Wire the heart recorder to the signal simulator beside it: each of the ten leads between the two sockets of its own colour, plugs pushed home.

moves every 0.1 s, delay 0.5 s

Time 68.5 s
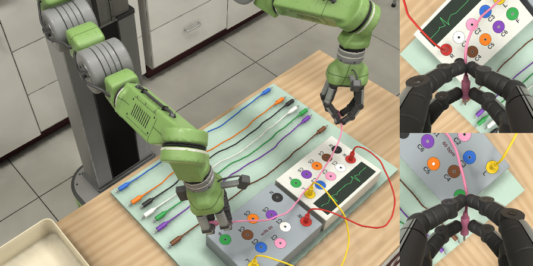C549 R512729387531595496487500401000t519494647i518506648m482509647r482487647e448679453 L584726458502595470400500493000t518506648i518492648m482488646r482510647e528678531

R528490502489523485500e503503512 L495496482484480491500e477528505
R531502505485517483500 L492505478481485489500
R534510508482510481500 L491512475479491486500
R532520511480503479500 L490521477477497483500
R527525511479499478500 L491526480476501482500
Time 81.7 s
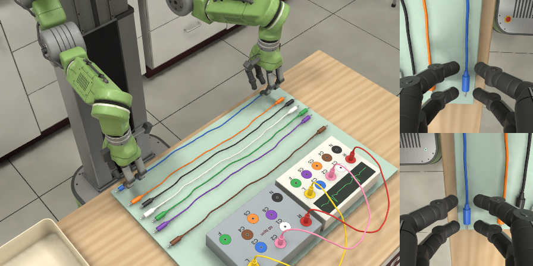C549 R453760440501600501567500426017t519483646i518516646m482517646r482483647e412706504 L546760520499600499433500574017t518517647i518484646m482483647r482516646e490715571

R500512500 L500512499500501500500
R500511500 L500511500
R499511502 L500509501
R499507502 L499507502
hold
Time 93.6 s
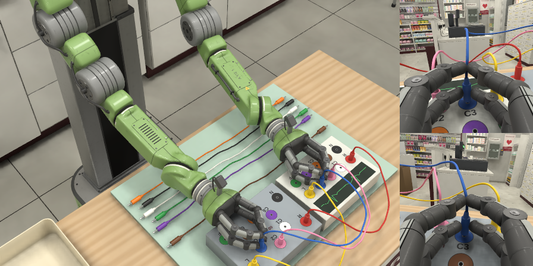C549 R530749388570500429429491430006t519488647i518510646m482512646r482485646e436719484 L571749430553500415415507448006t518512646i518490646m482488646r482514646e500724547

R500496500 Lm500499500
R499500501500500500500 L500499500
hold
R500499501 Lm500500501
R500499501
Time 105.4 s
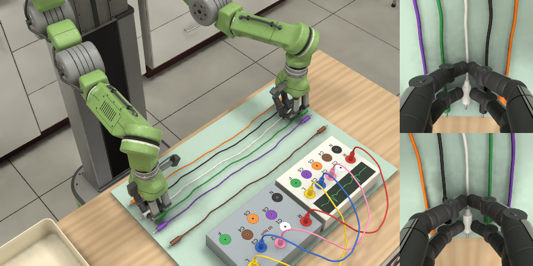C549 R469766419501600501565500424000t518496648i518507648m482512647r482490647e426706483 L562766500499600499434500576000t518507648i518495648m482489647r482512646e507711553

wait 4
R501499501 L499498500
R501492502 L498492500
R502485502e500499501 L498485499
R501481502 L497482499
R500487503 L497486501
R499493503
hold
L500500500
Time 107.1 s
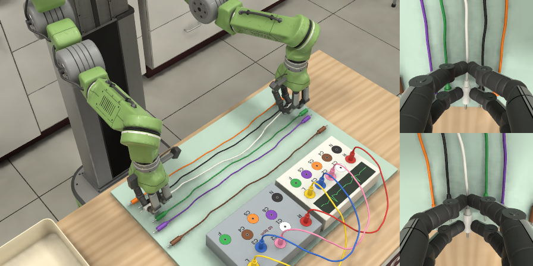C549 R470760420501600501566500425000t518496648i518507648m482512647r482490647e427705483 L562760500499600499434500575000t518507648i518495648m482489647r482511646e507709553

hold
R505493498500504500500 L502493496500496500500
R512484495500509499500 L505484490500491500500
R521473491500515499500 L509473482499484500500
R528466488501520498500 L512467477498478501500
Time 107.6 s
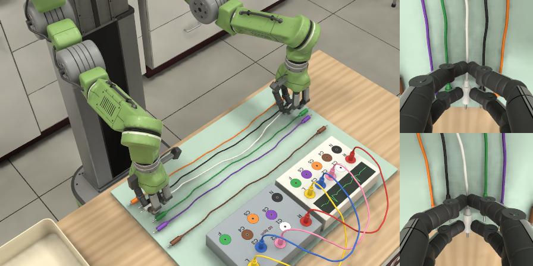C549 R470760420501600501566500424000t518496648i518507648m482512647r482490647e426705483 L562760500499600499434500575000t518507648i518495648m482489647r482511646e507709553

R533464485502523496500 L515465474496475503500
R533468483503525493500 L517468473494474504500
R533472483503525491500 L518471473492473504500
R532474483502525490500 L517474474490473503500
R531475483501525489500 L516475476489473502500
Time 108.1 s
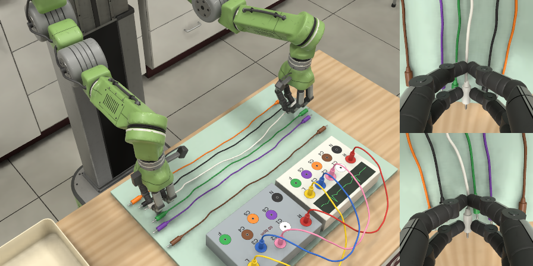C549 R476753417502600501553500415000t518496648i518507648m482512647r482490647e432697478 L564753494499600498423500564000t518507648i518495648m482489647r482511646e512702548

R530475483500526489500 L516476476489473501500
R530476484499526488500 L516477476488474500500
R530478484498525488500 L516479477488474499500
R530480485497525488500 L515479477488474498500
R531480485495525487500 L514480475487474497500
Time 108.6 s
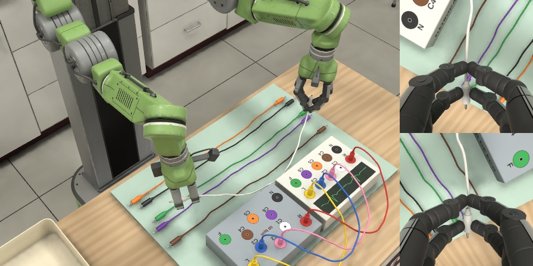C549 R494738408516599502512500401000t518496648i518507648m482512647r482490647e439686469 L573738480496599485402499522000t518507648i518495648m482489647r482511646e521690541

R532482487493524487500 L513482475486475495500
R534483489492523486500 L512484475486476493500
R537488493490521485500 L510488474485478491500
R540493496488518484500 L507493472483480489500
R542503503485512481500 L503503471480486486500
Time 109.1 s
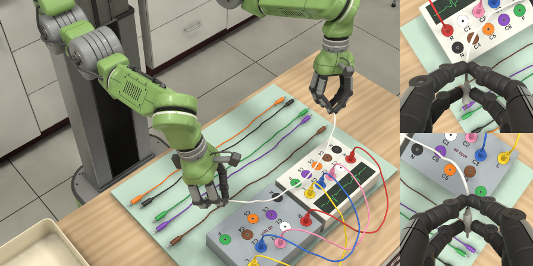C549 R511727399534594489467501406000t518496648i518507648m482512647r482490647e443682467 L582727466508594466403499475000t518507648i518495648m482489647r482511646e522687539

R541512508482505479500 L500512473479493483500
R535522513480499479500 L496521479478499482500
R528525514480497478500 L494525484477502481500
R518529513480497477500 L493528491477502481500
R509531511480497477500 L493529497477501481500
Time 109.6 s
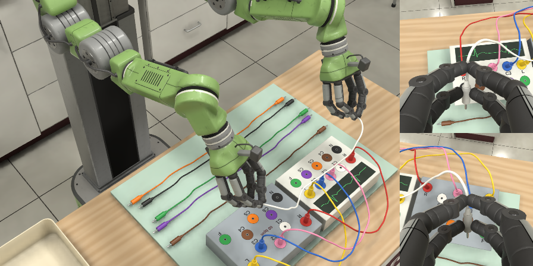C549 R531720394547579461436501424000t518496648i518507648m482512647r482490647e447689473 L589720452537579451420499440000t518507648i518495648m482489647r482511646e515695539

R501533509480498478500 L493529502477501481500
R496531507481499479500 L493528505478501482500
R494525505485500484500 L495522506483500486500
R495516504490500489500 L498514506489499491500
R497510504494500492500 L498509503493500494500
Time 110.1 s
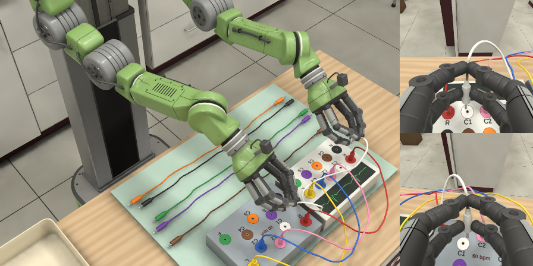C549 R547732399573536441437501423000t518496648i518507648m482512647r482490647e441710485 L588731442557536426421499438000t518507648i518495648m482489647r482511646e504715548

Re504497497 L497505502496500496500
R498501502498500499500 L497501501
hold
hold
hold
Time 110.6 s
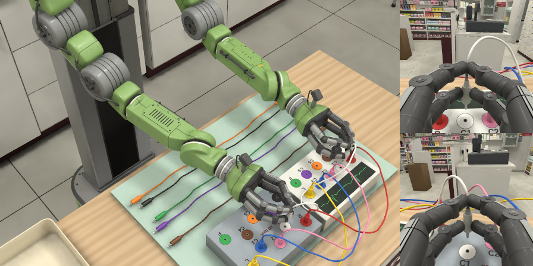C549 R546742400578505437437501422000t518496648i518507648m482512647r482490647e439720487 L587740443562505421421499438000t518506647i518495648m482489647r482511646e501724553

R499500500 L499500501
R500504500499500502500 L499504501499501500500
R501509500499500503500 L499509502499501499500
R501510501499500503500 L499510502
R500509501 L499508501499500499500
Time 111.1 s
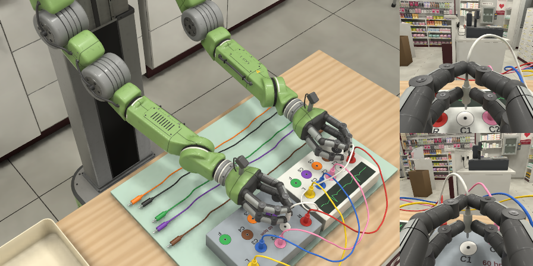C549 R546742401578501437437500422000t518496648i518507648m482512647r482490647e439718487 L586741443561502421421500439000t518506647i518495648m482489647r482511646e501724553

R499507501500500501500 L499506501
R499506501 L499507501
R498503501
R499502501
hold
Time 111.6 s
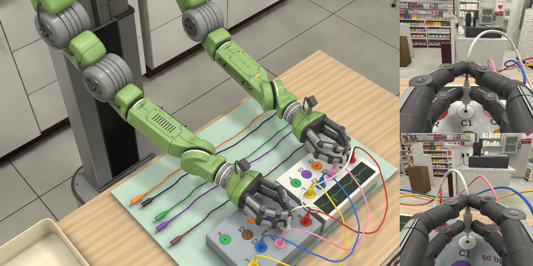C549 R546747401578503437437497422000t518496648i518507648m482512647r482490647e441718486 L586745443561500421421500439000t518506647i518495648m482489647r482511646e501724552

hold
hold
R499503500 L499504501
R499506500 L499506501
R499508501 L499508500
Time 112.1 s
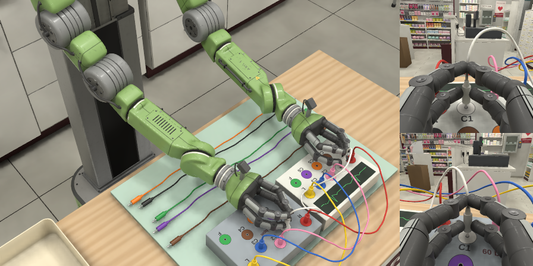C549 R546748401578504437437497422000t518496648i518507648m482512647r482490647e441718485 L586746444561499421421500439000t518506647i518495648m482489647r482511646e502724552

R499509501 L499510500
R499508500
R499506500 Lt500492497i500512495m500509496r500491497
hold
hold
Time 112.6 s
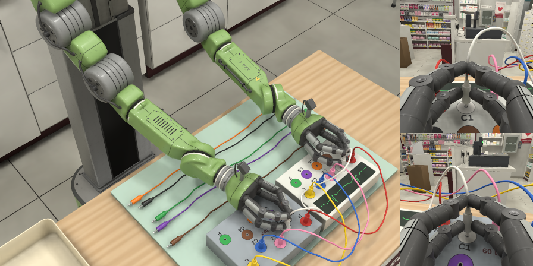C549 R546749401578503437437497422000t518496648i518507648m482512647r482490647e442718485 L586747444561499421421500439000t518506647i518495648m482489647r482511646e502724551

Lt500492496i500512494
Ri500487494m500490496
R499503500500500500500t500503497i500493496m500494497r500506497 L500503501t500497498i500505496m500505498r500495498
R499501500t500494499i500503498m500500499r500498499 L499501501500501500500t500505499i500495498m500499499r500501499
R500500500t500488499i500509499m500504500r500494500 Lt500510499i500489499m500495500r500505500
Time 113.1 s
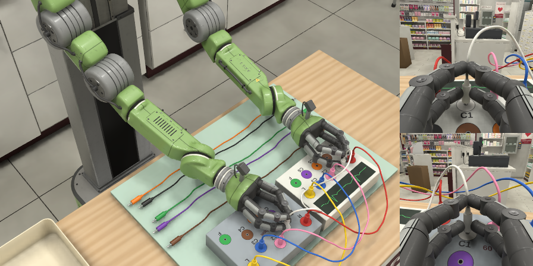C549 R546749401578503437437497422000t518496648i518507648m482512647r482490647e442718485 L586748444561499421421500439000t518506647i518495648m482489647r482511647e503724551

R500499500t500488499i500510499r500494499 L500499500500500500500t500511500i500488500m500494500r500505500
R500492500501500499500t500492500i500509500m500504501r500494500 L500493499501500501500t500507500i500492500r500505500
R499485500i500504500m500502500r500497500 L500488499502500501500r500502500
R499483500502500499500i500501500r500499500 L500487499503500502500i500499500m500499500
R499484499502500499500 L500488499503499502500
R499491499t500501500
hold
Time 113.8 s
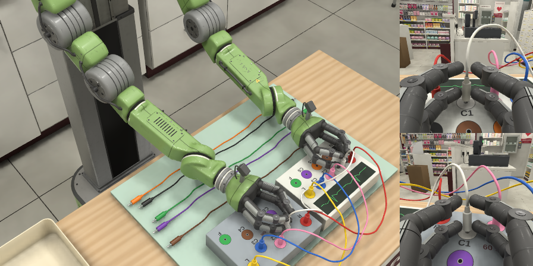C549 R547750400578503437437497422014t518484646i518515646m482515647r482485646e441718485 L586748443560499420420500440014t518516647i518485647m482485647r482515646e502724551

hold
R500499501
hold
hold
hold
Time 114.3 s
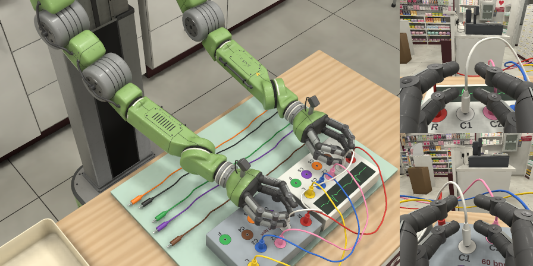C549 R546744400578504437437500422018t518483647i518517646m482517647r482483646e440718486 L586744443561504421421500439017t518517647i518483646m482483647r482517646e502724552

Rt500501500m500499500 Lm500501500
R499499500500500499500t500505500i500496500m500495500r500505500 Lt500495500i500505500m500505500r500496500
L500498500
R499499501t500505500i500496500m500495500 Lt500495500m500506500r500495500
Rt500505500i500496500m500495500r500505500 L499498501t500495500i500505500m500506500r500495500
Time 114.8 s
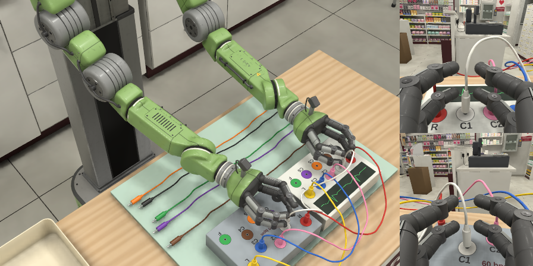C549 R547744400578504437437500422017t518484647i518517646m482517647r482483646e440718486 L587744443561504421421500439017t518517647i518483646m482483647r482517646e502724552

Rt500505500i500496500m500495500r500505500 Lt500495500i500505500m500506500r500495500
Rt500505500i500496500m500495500r500505500 Lt500495500i500505500m500506500r500495500
Rt500504500i500495500m500499500r500501500 Lt500495500i500505500m500501499r500500499
Ri500495500r500500499 Lt500495500i500505500r500500499
Ri500495500r500500499 Lt500495500i500505500
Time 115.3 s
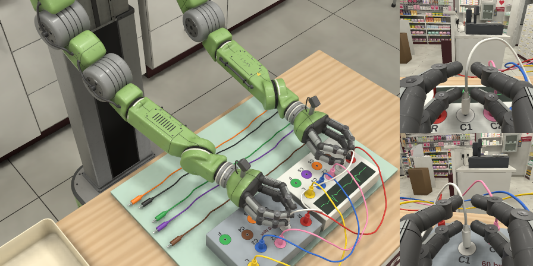C549 R547744400578503437437500422005t518491647i518512646m482511647r482489647e440718486 L587744442561504421421500439005t518510647i518489647m482490647r482511647e502724552

R499500501t500503498i500496498m500493497r500506498 L499500501t500494499i500506499
R499501501t500505498i500495497m500491497r500508498 L499501501t500495497i500508496m500507497r500495498
R499502501t500504498i500496497m500493497 L499502501t500489494i500517491m500516493r500485494
R499506501t500507496i500490495m500488495r500512495 L499506501t500487493i500520490m500519492r500482493
R499510501t500516491i500478488m500475487r500525487 L499510501t500485493i500521489m500520491r500482492
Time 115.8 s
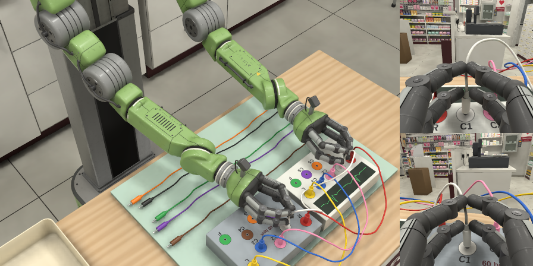C549 R547744400578503437437500422000t518494647i518508647m482510647r482489647e440718486 L587744442561504421421500439000t518505647i518493648m482490647r482511646e502724552

R498516502t500523485i500467478m500465477r500535477 L498516502500500500500t500483491i500524486m500523488r500479489
R498521502t500523486i500468479m500465477 L498521502t500481490i500528484m500526486r500475487
R498525502 L498526502t500479488i500531481m500529483r500472484
R498525501 L499529502t500477486i500534478m500532480r500470482
R499526501 Lt500475484i500536475m500535477r500468479
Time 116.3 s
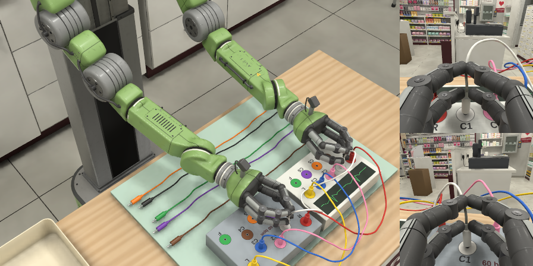C549 R547744400578502437437501422000t518497646i518507646m482508647r482491647e441717485 L587744443561502421421500439000t518504647i518494647m482492647r482510646e502724551

L499525501
hold
L499525501
hold
hold
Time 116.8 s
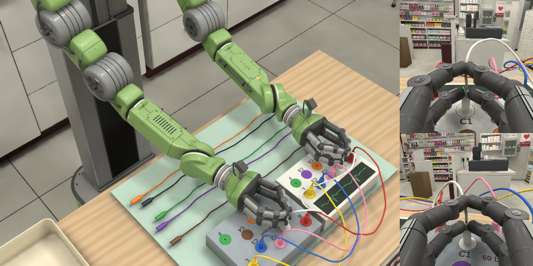C549 R546746401578499437437501422000t518497645i518507645m482508647r482492646e443717483 L586746443561499421421500439000t518503647i518494647m482492647r482509646e503724549

R499513501501500502500t500519488i500471482m500469480r500530481 L499512501502500501500t500479486i500533478m500531480r500471482
R499502501500500500500t500506495i500485492m500483491r500516491 L499502500500500500500t500492494i500517490m500517491r500484492
R500500500t500492500i500503499m500502498r500499498 L499499500t500507499i500497497m500499498r500501499
Rt500487501i500510501m500508500r500492500 Lt500512500i500489499m500492500r500508501
R498500502500500500500m500509501r500491501 Lt500512501i500487500m500491500r500508501
R497499503500500500500m500509501r500491501 L497499503t500508501i500491502m500491501r500508501
R493494506501500501500m500504501r500496501 L494494507502500501500t500502500m500496500r500504500
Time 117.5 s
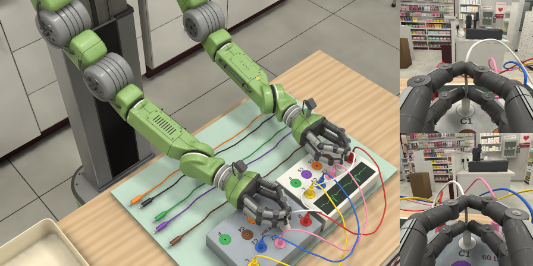C549 R546745401578498437437500422000t518497645i518507646m482508647r482492646e442718485 L586745443561498421421500439000t518504646i518494647m482492646r482509646e503724550

R488490511503500504500m500501500r500500501 L490490513505500503500m500499500r500501500
R482484514507500510500m500499500r500502500 L487482517509500507500m500501500r500499500
R481475514511500514500 L486475518514500511500
R481469510515501518500 L488470517519500514500m500501500
R481470505518501521500m500499500 L494470515522499517500
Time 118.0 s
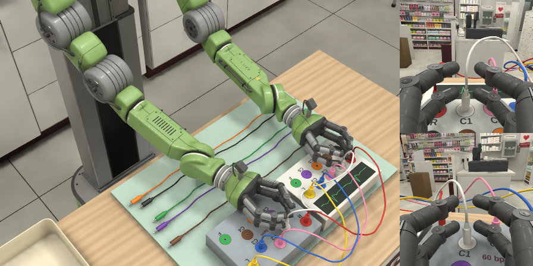C549 R545745401578500437437501422016t518484646i518516646m482518647r482482646e440719486 L586745444561500421421500439018t518517646i518483647m482482647r482518647e501725553

R480472495519503523500 L503472512523498519500
R479476487520503524500 L510475509524498519500
R477481482519500523500e520467470 L514482509524502518500e518478480
R474488481518495522500e512482480 L515487510523507517500e536462471
R473497484515488521500e510492478 L512496512522514514500e536459477
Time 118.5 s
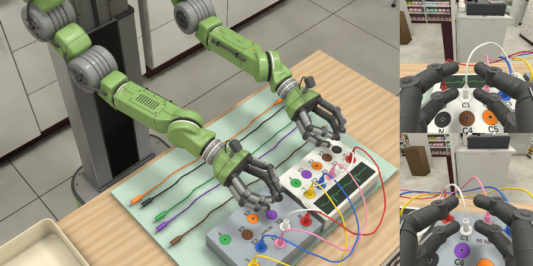C549 R536734406573532440436501423017t518484646i518516646m482517647r482483647e431715493 L580734452558532425421500438017t518516646i518483647m482483646r482517646e496721559

R474501487513482519500 L508499514520520511500
R475508491511478518500 L503509516518524509500
R476509495509476516500 L501509514515525507500
R476512498506475514500 L500513514515526505500
R477512499504475513500 L498514514514526503500
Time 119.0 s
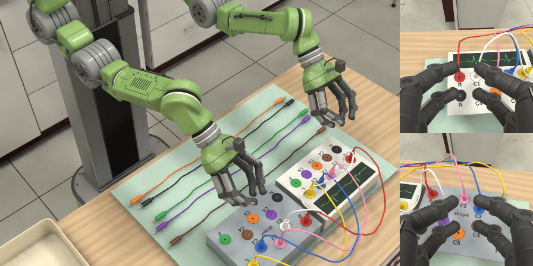C549 R524727399556572458440499420017t518484646i518516646m482517647r482484647e438703480 L586727457538573443416500445017t518516646i518483647m482483646r482517646e511704547

R478514500503475513500 L497513514513527502500
R479515501502475513500 L496514514513527501500
R479515502500475513500 L496515514512527499500
R479516503499474512500 L495516514512527498500
R478516504498474512500 L494516515512527497500
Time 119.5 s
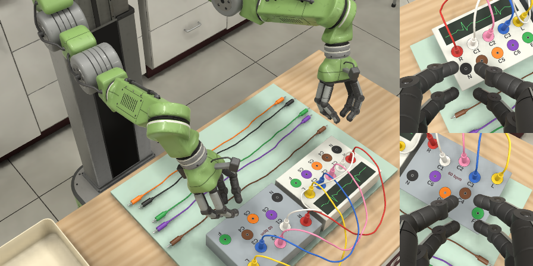C549 R511733397544589490478499402017t518484646i518516646m482516647r482484647e440693466 L586733465507590456401501487017t518516646i518483647m482483646r482517646e524693542

R477517504497474512500 L494516515511527495500
R477518505496475511500 L493519516511527494500
R477520505495475511500 L493520517510527493500
R478526505494476510500 L493525516509525493500
R481529504494479509500 L494529515508522494500
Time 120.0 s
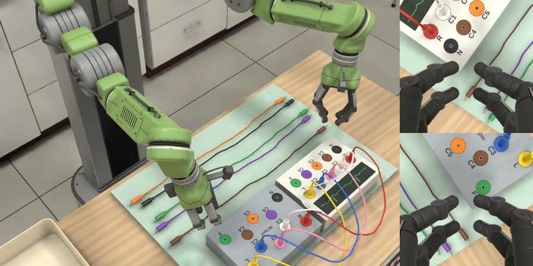C549 R500742398524597505524500403017t518484646i518516646m482516647r482484647e442688459 L583741472492597478406500535017t518516646i518483647m482483646r482517646e529688537

R487528504496487505500 L496528510505514496500
R495522502498495502500 L498523504
R499514501 L499514501
hold
hold
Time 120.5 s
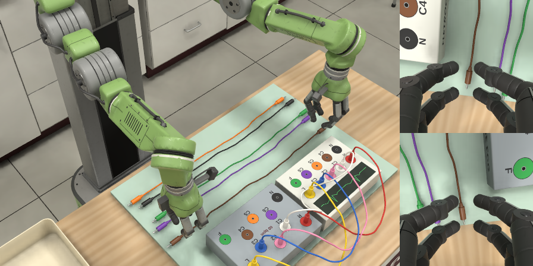C549 R489754400504600503562500422017t518484646i518516646m482516647r482484647e442695462 L581754480497600497431500572017t518516646i518483647m482483646r482517646e526694535

hold
hold
hold
hold
R499498501 L499500501
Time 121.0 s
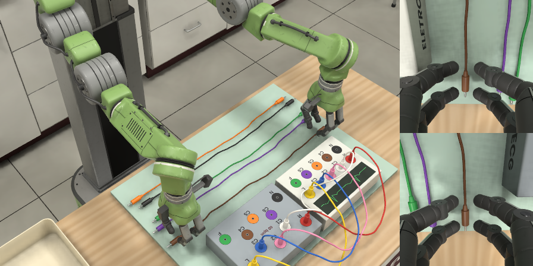C549 R488761400502600501566500425017t518484646i518516646m482516647r482484647e442698463 L580760481499600499435500576017t518516646i518483647m482483646r482517646e525697536

hold
R499499501
hold
hold
R499504501 L499504500
R498509502 L499509499
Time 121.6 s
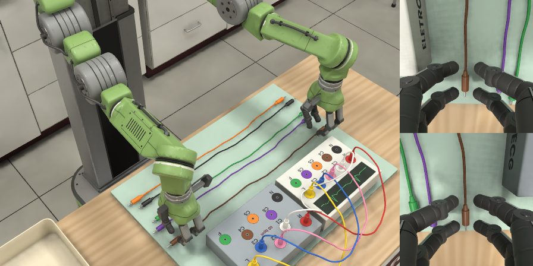C549 R488760400502600501566500425017t518484646i518516646m482516647r482484647e442698463 L580760481499600499434500575017t518516646i518483647m482483646r482517646e525697536

R498512502e502495498 L499511500e502507498
R499511502 L500511501e501508498
R499509501 L500510501e501504498
R499509502 L499509501e501501498
R499505501 L498505501e501499498
hold
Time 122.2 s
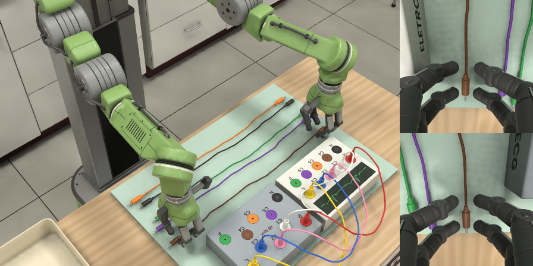C549 R487764400502600501566500425017t518484646i518516646m482516647r482484647e442698463 L580763481498600499434500575017t518516646i518483647m482483646r482517646e525698535

hold
hold
Rt500504500i500495500m500495500r500504500 Lt500496500i500506499m500504500r500496500
R499503501501500500500 Li500506499
Rt500504500 Lt500496500i500505500m500505500
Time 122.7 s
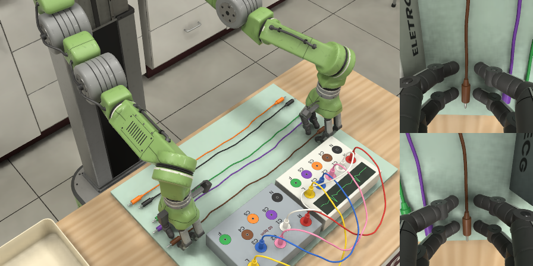C549 R487766400502600500566499425017t518484646i518516646m482516646r482484646e442698463 L580766481499600499434500575017t518516646i518483647m482483646r482516646e525699535

Rt500504500i500495500m500494500r500505500 Lt500496500i500504500m500505500r500495500
Rt500504500i500495500r500504500 Lt500496500i500504500m500505500r500495500
Rt500504500i500495500m500494500r500499500 Lt500496500i500505500m500505500
Rt500504500i500495500m500493499r500499500 Lt500496500i500504500m500505500r500494500
Rt500504500i500495500 Lt500496501i500504501m500501500r500494500
Rt500504500i500495500m500492499 Lt500496500i500505500r500498499
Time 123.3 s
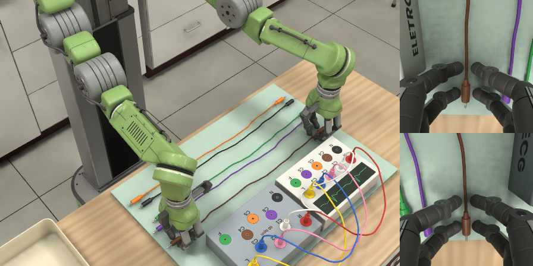C549 R488766400502600500566499425005t518489646i518511647m482514647r482487647e442698463 L580766481499600499434500575005t518511646i518490646m482487647r482516647e526699535

R498504503t500505500i500494499 Lt500494500i500506500
Rt500506500i500493499m500492499 Lt500493499i500507499
Rt500507499m500491499 Lt500495498i500507497m500506498r500493498
Rt500506497i500491496m500490496r500506498 Lt500490495i500512494m500512495r500487496
Rt500510495i500484493m500484494r500512496 Li500513493m500513495
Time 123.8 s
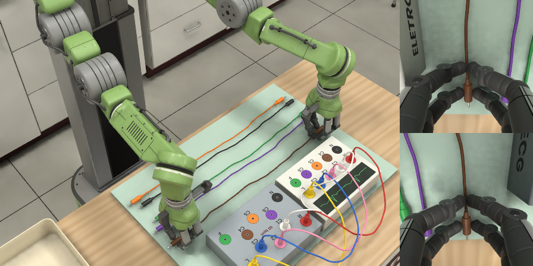C549 R488766400502600500566499425000t518493647i518507648m482513648r482487647e442698463 L580766481499600499434500575000t518507648i518493648m482490647r482515648e526699535

Rm500485493r500512496 Li500513494
Rr500512496
hold
hold
hold
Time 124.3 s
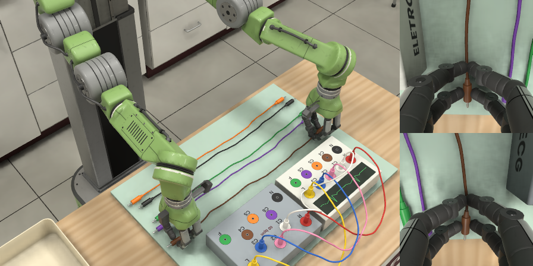C549 R488766400502600500566499425000t518495648i518507649m482509648r482487647e442698463 L581766481499600499434500575000t518507648i518494648m482491647r482513647e526699535

R498505503501500501500
hold
hold
hold
hold
R498501504 L498500501
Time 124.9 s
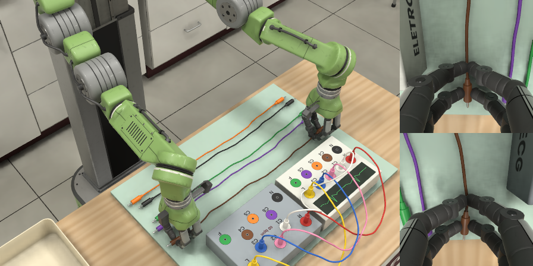C549 R488766400502600501565499424000t518495648i518507649m482509647r482487647e442698463 L581766481499600499434500575000t518507648i518494648m482491647r482513647e526699535

R499494504 L497493500
R500487504 L497486499
R501482503 L497481499
R500485503 L497485500
L498492501
R499498502
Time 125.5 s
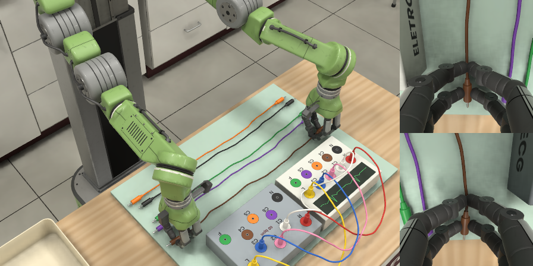C549 R488766400502600501565500424000t518495648i518506649m482509647r482487647e442698463 L580766480499600499434500575000t518507648i518494648m482491647r482513647e525699535

hold
hold
hold
hold
hold
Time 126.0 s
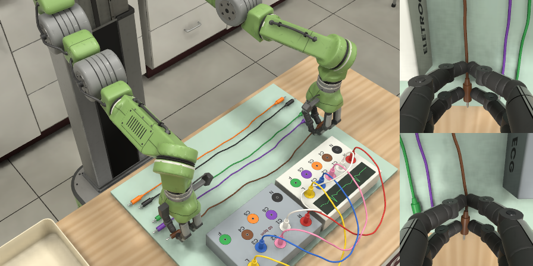C549 R488760401501600501565500424000t518495648i518506649m482509647r482487647e442696463 L580760480499600499434500575000t518507648i518494648m482491647r482513647e525697535

R499496501e502494498 L498496501e501497499
R499489501e502488498 L499490501e501490499
R500482501e502481498 L499482501e501482499
R499479501e502478498 L499478501e501478499
R499481501e502480498 L499481502e501480499
R499488501e502488498 L499489502e501488498
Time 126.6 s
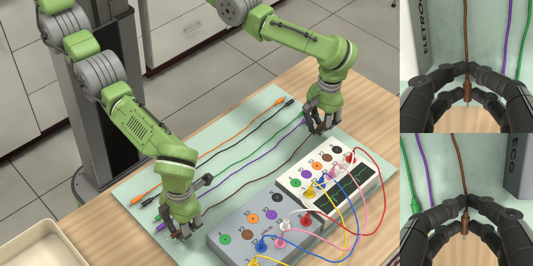C549 R488760401501600501565500424000t518495648i518506649m482509647r482487647e442696463 L580760480499600499434500575000t518507648i518494648m482491647r482513647e525697535

hold
hold
hold
R499499501
hold
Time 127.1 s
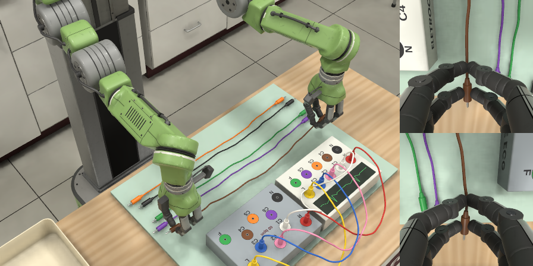C549 R488752401501600501565500424000t518495648i518506649m482509647r482487647e442687463 L580752480499600499434500575000t518507648i518494648m482491647r482513647e525689535

hold
hold
hold
R503495500500506500500 L500495497500494500500
R508490498500513500500 L500490493500487500500
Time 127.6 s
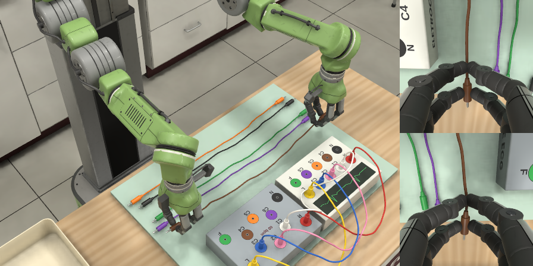C549 R488752401501600501565500424000t518495648i518506649m482509647r482487647e442687463 L580752480499600499434500575000t518507648i518494648m482491647r482513647e525689535

R513483496501521498500 L502484489498480501500
R516479495502526497500 L502480487497474502500
R516476494502528494500 L503476488494471503500
R515476494502528492500 L502475489492471504500
R512476495502528490500 L502477491490472504500
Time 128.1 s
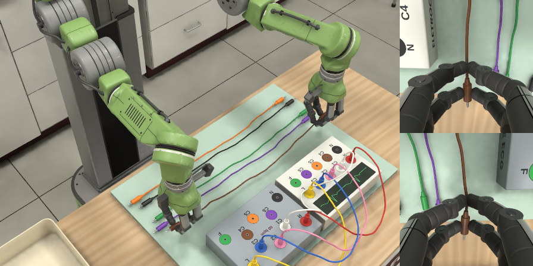C549 R489751401501600501561500421000t518495648i518506649m482509647r482487647e443685463 L580750479499600499430500572000t518507648i518494648m482491647r482513647e526687534

R512476495501528489500 L502476491489472503500
R511477496500528488500 L501477493489472502500
R511477496499528488500 L501476493488472501500
R510477496498528488500 L500477493488472499500
R511478497496528488500 L500478492487472498500
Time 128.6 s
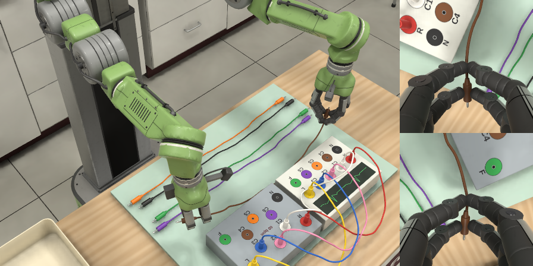C549 R498739397513599502515500401000t518495648i518506649m482509647r482487647e445677459 L582739471496599487404500528000t518507648i518494648m482491647r482513647e528681534

R512479498495527487500 L499480492487473497500
R513481499493526486500e497505510 L498481491486474495500e481518509
R515484499491525485500 L497484489485475493500
R518489501488523485500 L496488486483477491500
R522497503485517483500 L496497482481482488500
